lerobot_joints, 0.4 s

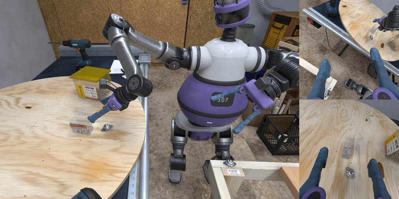R joints -26 125 13 112 -108 100 -49, 400 -574 150, -9 -81 -57, -99 11 -1, 100. L joints 104 15 -88 87 -68 45 -145, 503 -134 225, 13 -78 -61, -62 -55 56, 100. Torso joints 196. Camera 923 -345 557, -83 -4 -56, -5 100 -1
{"right_j1.pos": -25.8, "right_j2.pos": 125.1, "right_j3.pos": 13.4, "right_j4.pos": 112.0, "right_j5.pos": -108.0, "right_j6.pos": 99.9, "right_j7.pos": -48.7, "right_grip.pos": 100, "left_j1.pos": 104.5, "left_j2.pos": 15.0, "left_j3.pos": -88.3, "left_j4.pos": 87.0, "left_j5.pos": -68.0, "left_j6.pos": 44.6, "left_j7.pos": -145.4, "left_grip.pos": 100, "t1.pos": 196.2}

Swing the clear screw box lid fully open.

{"right_j1.pos": -24.0, "right_j2.pos": 127.2, "right_j3.pos": 14.2, "right_j4.pos": 111.8, "right_j5.pos": -105.1, "right_j6.pos": 100.9, "right_j7.pos": -49.9, "right_grip.pos": 100, "left_j1.pos": 104.5, "left_j2.pos": 15.1, "left_j3.pos": -88.3, "left_j4.pos": 87.0, "left_j5.pos": -68.1, "left_j6.pos": 44.5, "left_j7.pos": -145.4, "left_grip.pos": 100, "t1.pos": 197.0}
